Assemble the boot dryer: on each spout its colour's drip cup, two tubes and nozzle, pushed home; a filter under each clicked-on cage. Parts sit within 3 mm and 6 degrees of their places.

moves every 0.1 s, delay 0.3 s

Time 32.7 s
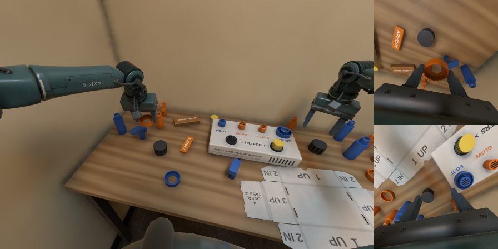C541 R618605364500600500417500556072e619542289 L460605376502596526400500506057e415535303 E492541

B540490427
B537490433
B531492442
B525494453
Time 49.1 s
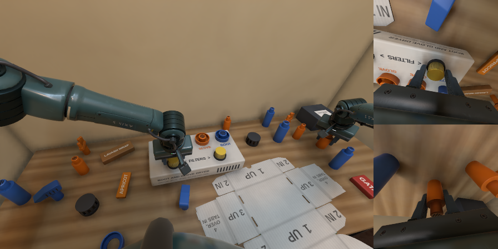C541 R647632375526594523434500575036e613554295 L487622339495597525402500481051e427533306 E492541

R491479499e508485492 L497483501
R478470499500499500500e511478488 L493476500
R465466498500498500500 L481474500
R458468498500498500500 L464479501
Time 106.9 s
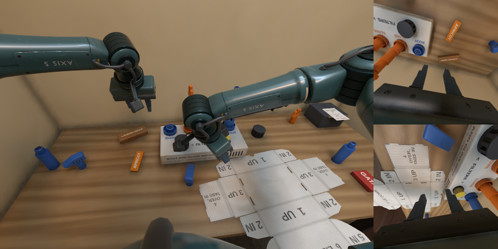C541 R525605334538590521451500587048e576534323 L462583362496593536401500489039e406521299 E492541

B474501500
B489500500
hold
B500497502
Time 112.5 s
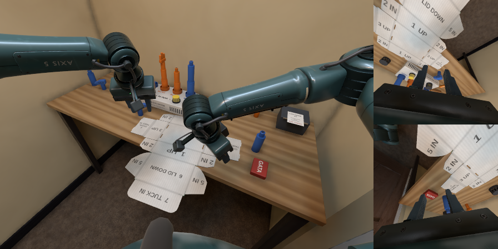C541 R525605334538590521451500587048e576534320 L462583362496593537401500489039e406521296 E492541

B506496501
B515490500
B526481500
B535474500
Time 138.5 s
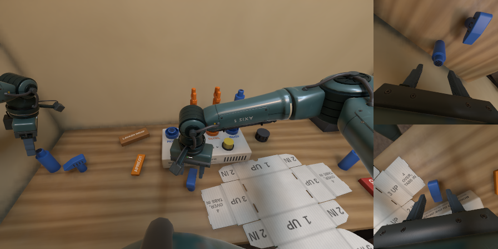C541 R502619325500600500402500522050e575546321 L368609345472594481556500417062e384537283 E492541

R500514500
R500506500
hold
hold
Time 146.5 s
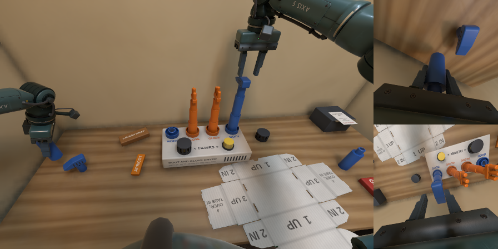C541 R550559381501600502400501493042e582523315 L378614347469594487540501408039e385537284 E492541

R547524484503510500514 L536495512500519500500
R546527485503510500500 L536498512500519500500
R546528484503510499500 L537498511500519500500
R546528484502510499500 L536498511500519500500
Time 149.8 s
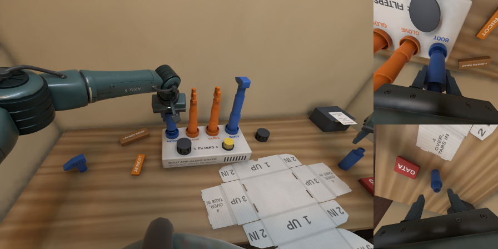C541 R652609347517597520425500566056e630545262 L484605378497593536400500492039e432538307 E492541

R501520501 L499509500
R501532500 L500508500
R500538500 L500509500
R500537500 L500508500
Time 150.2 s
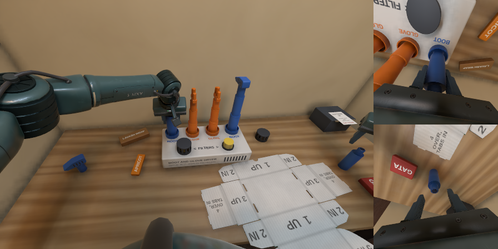C541 R652612349517597520425500566056e629545265 L484609378497593535400500492039e433541307 E492541

R500526500e497501510 L499508500
R500515500500499499500 L500508500
R500505500 L500506500
R500502500 L500504500
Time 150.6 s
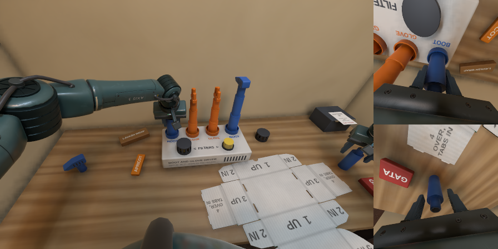C541 R652626349517597519425500566056e628547269 L484613378497593536400500492039e433542307 E492541

hold
R500500501500500500473
R500500500
hold
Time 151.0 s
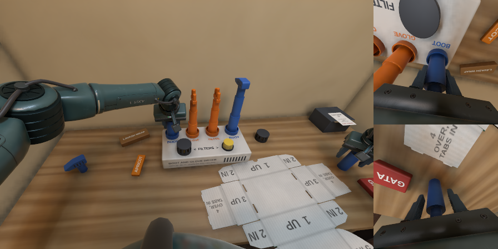C541 R652631349517597520425500566056e628548271 L484615378497593536400500492039e434544308 E492541

hold
hold
R500500501500500500493
hold
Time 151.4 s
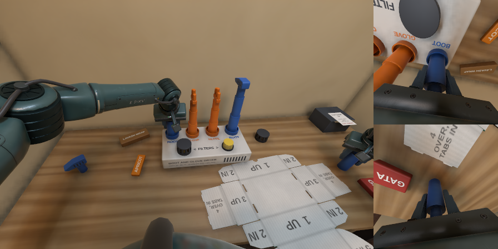C541 R652631349517596520425500566034e628548271 L484615378497593536400500492039e434544308 E492541

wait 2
L500504500500500500515
hold
R500500500
hold
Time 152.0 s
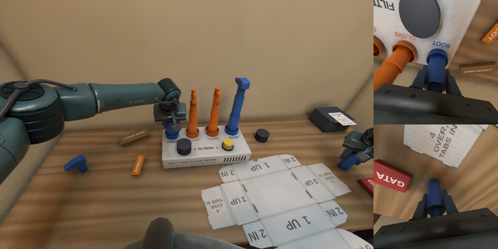C541 R652631349517596520425500566033e628548271 L484615378497593535400500492040e434544308 E492541

R500499499 L500498500
R500492499 L500493500
R497483498 L500486500
R484475492 L500476500
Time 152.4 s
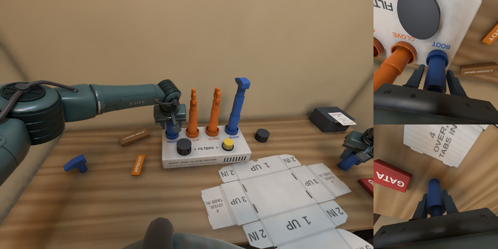C541 R652631349517596520425500566033e628548271 L484616378497593535400500492054e434544307 E492541

R471472485500499500500 L499469500
R460474481500498500500e507500469 L499460499500499500500
R454479479e504503471 L497457498500498500500
R448483478500498501500e502504476 L490463496500493500500
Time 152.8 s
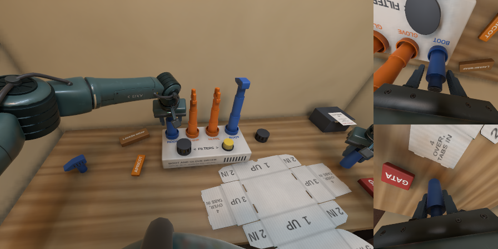C541 R648623346518596520424500566033e629546266 L484609378497593536400500492054e433541307 E492541

R447485480500498501500e501502482 L482475494500488500500
R446488482500498500500e500501490 L476486492500484500500
R445489484499498500500e500501497 L473493490500482500496
R444489486499497501500 L472499489500480500500
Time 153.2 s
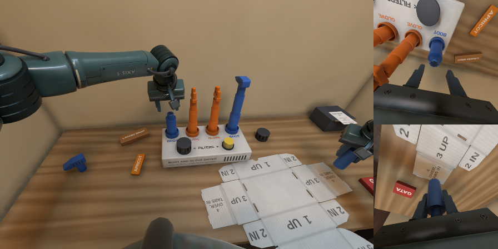C541 R629613338517596521423500563033e631546254 L481592377495593535401500485054e430532306 E492541

R444489488499497501500 L471505489499480500500e486494495
R443488491500497500500 L472508490499481500500
R443488493500498500500 L472510489500481500500
R443488496500498501500 L472511489500481500500
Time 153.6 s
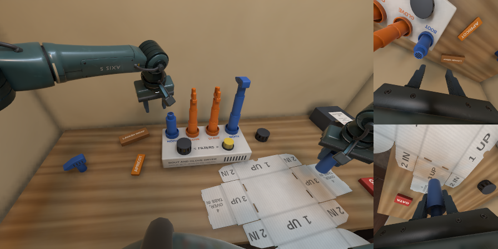C541 R606608331517596521420500561033e632546252 L470590373486593533409500460050e424527304 E492541

R443488499500497501500 L472511489500480500500
R443488502500497500500 L472512489499480500500
R443488505500497500500e478486553 L471512488499480500500
R442488508500497500500 L472511488500481500500
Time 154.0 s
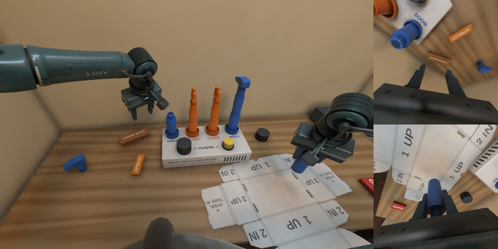C541 R582603328516596522418500558033e630545263 L458594369478593528423500436050e418526302 E492541

R444487512500497500500 L472511488500481500500
R445488514500498501500 L473511489500481500500
R445487517500498501500 L473511489500480500500
R446487519500497500500 L473510489500481500500
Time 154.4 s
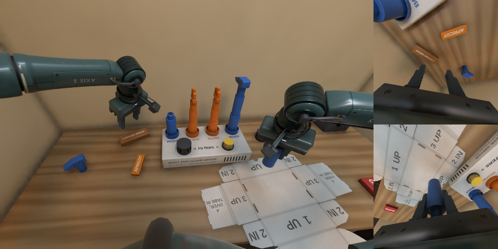C541 R559598330516596523416501554033e621540285 L446598364471594520444500417050e412528300 E492541

R448487522501497500500e455488535 L473511488500481500500
R449488525501497501500e452488530 L472511488500480499500
R450488527501497501500 L473511488500480499500
R451488530500497500500 L473511488500481500500
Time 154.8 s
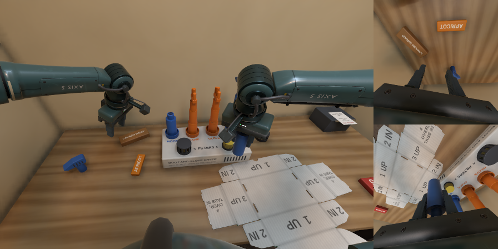C541 R536593337515596523414501551033e603535305 L435603359466594511470500405050e407530298 E492541

R453487532 L473511488499481500500
R454487534501498500500 L473511488499481500500
R455487535501497501500 L473511488500480500500
R458488537501497501500 L474511488500480500500e489504493
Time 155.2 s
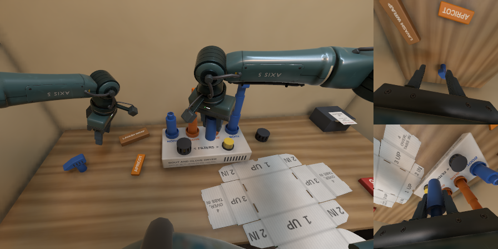C541 R515587349514596523412501548033e583531317 L423608354465594501498501400050e401532296 E492541

R460489538501497500500 L474510488500481500500e490502493
R462494538 L473511488500481500500
R466501535501498500500 L474511489500481500500
R476505527 L476510489500482500500
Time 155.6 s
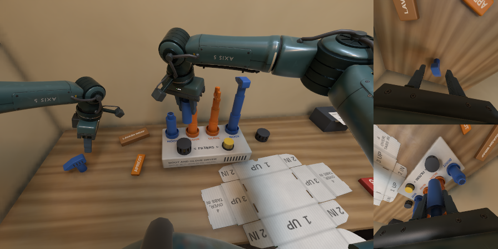C541 R497582364513596524411500545033e562530322 L412612349467594491527500404050e396535293 E492541

R487505518 L478509490500483500500
R495503509 L484507492500488500500
R499502504501499500500 L490504495500492500500
L496502498
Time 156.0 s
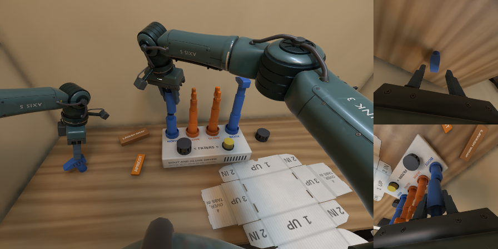C541 R484582376512596524410501543033e541532321 L402617344471594482551500414050e392537290 E492541

hold
hold
hold
R500504499 L499507501
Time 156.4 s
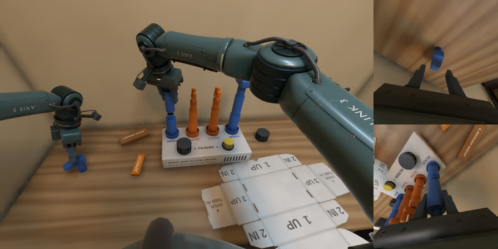C541 R483583378512596525410500543033e538533321 L398618343473594479560500420050e390538288 E492541

R499509498 L499515501500499500500
R499511499 L499523501
R499510500 L500526501
R500509500 L500522500
R500508500 L500513500
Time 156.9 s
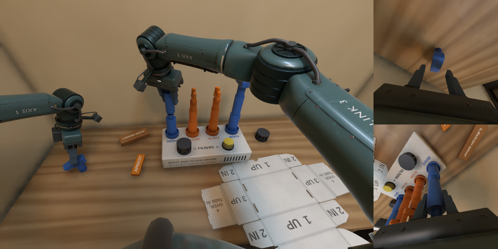C541 R483585377512596525410500543033e539534321 L398621343473594479560500420050e390540289 E492541

R500508500 L500505500
R500508500 L500502500
R500509500
R500508500
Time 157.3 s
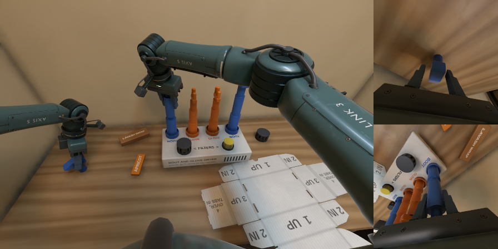C541 R483589377512596525410500543033e539535321 L397630343473594479560500420050e392545290 E492541

R500505500
hold
L500500500500500500473
hold
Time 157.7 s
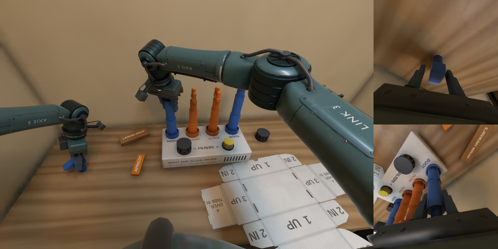C541 R483592377512596525410500543033e539537322 L397630343473594479560500420050e392545290 E492541

hold
hold
hold
hold
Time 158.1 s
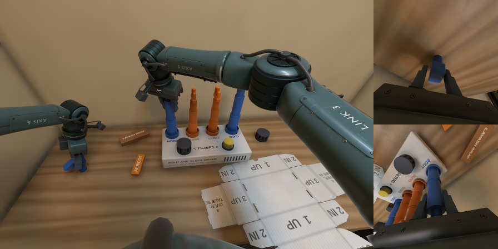C541 R483592377512596525410500543033e539537322 L397630343473594479560500420036e392545290 E492541

hold
L500500501500500500493
L500500501500500500504
hold
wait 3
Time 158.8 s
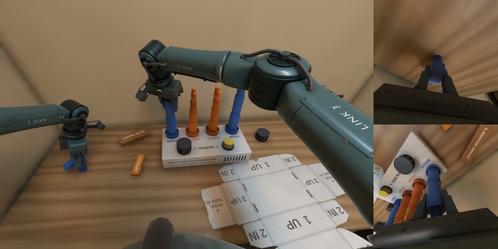C541 R483592377512596525410500543033e539537322 L397630343473594479560500420027e392545290 E492541

R500503500500500500515
hold
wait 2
R501497500 L500496500
R501491500 L501488500500501500500
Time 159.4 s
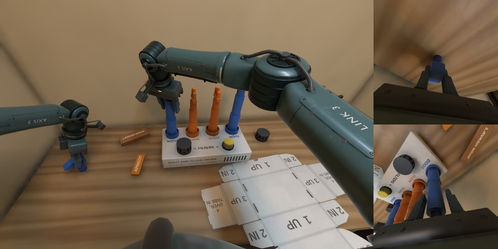C541 R483593377512596525410500543048e539537322 L397630343473594479560500420027e392545290 E492541

R501481500 L506479503500505500500
R500473500 L514472506500510500500
R500464499 L520471509500515500500
R501457498 L524474510500518500500
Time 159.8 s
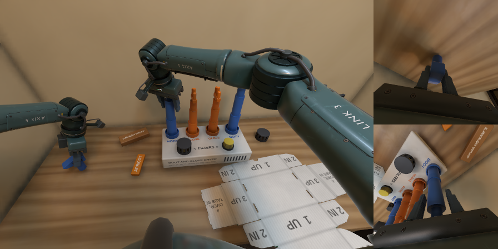C541 R483590377512596525410500543048e539537322 L398627343472594480559500419027e391544290 E492541

R508458491 L526477511500519500500
R518468481 L527477512500519500500
R529484473499501501500 L527477512500519500500
R536499467 L527478511500520501500e513485507
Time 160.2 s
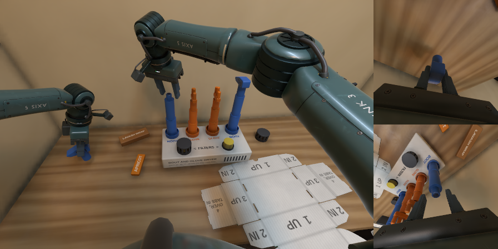C541 R484575377512596526410500543048e539530320 L407616347469594487540500408027e393538291 E492541

R540513466498500500530 L526478512500519501500
R541521467498500500500 L527478512500519500500
R542527470 L527478511500520499500
R543528473498500501500 L527477511500520500500
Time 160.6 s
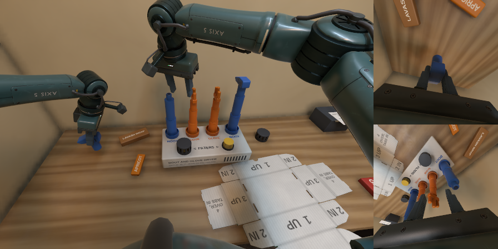C541 R496570365511596525410499543048e555524321 L418606352465594496513500401027e397532293 E492541

R546528477 L527477512500519500500
R548528482498501500500 L527478512500519500500
R548528486497501500500 L526478511500519500500
R549527492 L527478511500519500500
